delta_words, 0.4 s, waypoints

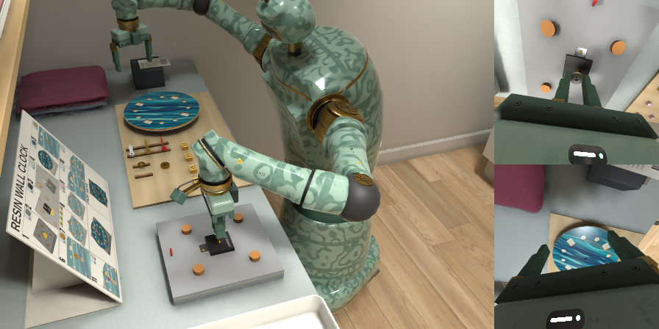R -375 660 1440, -1 100 -1, 72 1 69, 110. L -60 737 739, 1 100 0, -31 1 95, 23. Base. Camera 820, 0 60 80, 100 -1 0

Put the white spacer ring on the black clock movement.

R right 0 tipaway 0 L down 9 tipnear 1 close 22 B500500500
